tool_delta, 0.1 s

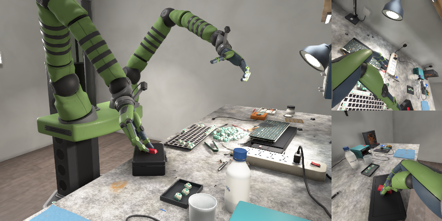R -52 285 741, 57 80 -21, -30 -3 -95, 0, tips 17 33 146, 15 62 143, 6 33 76. L 251 65 1030, -43 42 -80, -87 -43 24, 118, tips 15 27 141, 23 -110 144, 6 -110 144. Camera 345, 0 22 97, 100 -1 0

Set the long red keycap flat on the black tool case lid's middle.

R500500501500500500515t498484500i500505500m500500502 L500500500
